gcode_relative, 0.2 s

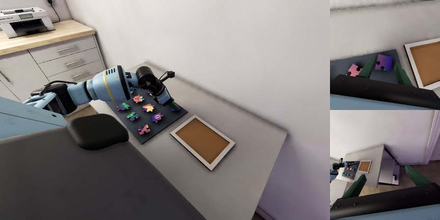R 360 -377 356, 62 46 -63, 31 -89 -34, 110. L 555 373 49, 51 -29 -81, -49 -87 0, 55. Base. Head 44 45. Camera 169 57 503, 51 49 -71, 70 -72 0

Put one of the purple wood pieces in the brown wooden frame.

T2 G91 G1 X-0.2 Y0.3 Z-1.4
